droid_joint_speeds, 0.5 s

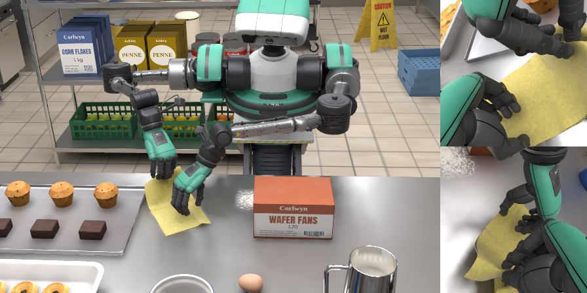R joints 74 88 -56 122 95 -70 -2, 429 -302 78, -11 -9 -99, 80 58 -15, 0, tips 14 39 125, 21 52 126, 3 49 126, -13 47 122, -28 49 109. L joints 97 -5 -89 67 79 -57 16, 507 -227 26, -3 4 -100, -52 85 5, 30, tips 15 -24 125, 21 -69 125, 4 -69 125, -13 -70 122, -28 -72 109. Torso joints 220. Camera 1702 -12 872, -87 -9 -48, -8 100 -4

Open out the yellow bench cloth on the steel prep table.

[0.00, 0.00, 0.00, 0.00, 0.00, 0.00, 0.00, 0.99, 0.000, 0.000, 0.000, 0.000, 0.000, 0.000, 0.000, 0.000, 0.000, 0.000, 0.000, 0.000, 0.000, 0.000, 0.000, -0.02, 0.00, -0.01, 0.01, -0.02, 0.02, 0.02, 0.69, 0.000, 0.000, 0.000, 0.000, 0.000, 0.000, 0.000, 0.000, 0.000, 0.000, 0.000, 0.000, 0.000, 0.000, 0.000, 0.000]
